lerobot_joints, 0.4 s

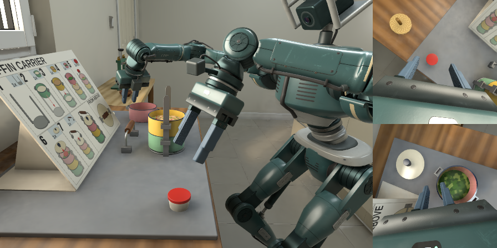R joints 98 28 -93 62 -111 102 107, 614 -306 99, 11 -45 -88, -98 -21 -1, 28. L joints 104 46 -93 95 -104 80 56, 582 236 140, 49 5 -87, 11 -99 0, 75. Torso joints 249. Base. Camera 754 647 349, -35 -87 -34, -93 36 4
{"right_j1.pos": 97.9, "right_j2.pos": 28.4, "right_j3.pos": -93.4, "right_j4.pos": 61.6, "right_j5.pos": -110.8, "right_j6.pos": 102.3, "right_j7.pos": 107.2, "right_grip.pos": 26, "left_j1.pos": 104.5, "left_j2.pos": 46.0, "left_j3.pos": -92.5, "left_j4.pos": 95.0, "left_j5.pos": -103.5, "left_j6.pos": 80.3, "left_j7.pos": 56.4, "left_grip.pos": 68, "t1.pos": 249.4, "forward.pos": 0.0, "left.pos": 0.0, "turn_left.pos": 0.0}

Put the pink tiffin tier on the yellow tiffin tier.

{"right_j1.pos": 97.9, "right_j2.pos": 28.4, "right_j3.pos": -93.4, "right_j4.pos": 61.6, "right_j5.pos": -110.8, "right_j6.pos": 102.3, "right_j7.pos": 107.2, "right_grip.pos": 26, "left_j1.pos": 103.5, "left_j2.pos": 44.8, "left_j3.pos": -92.4, "left_j4.pos": 90.3, "left_j5.pos": -103.6, "left_j6.pos": 78.7, "left_j7.pos": 52.9, "left_grip.pos": 68, "t1.pos": 249.4, "forward.pos": -0.1, "left.pos": 0.1, "turn_left.pos": 0.0}
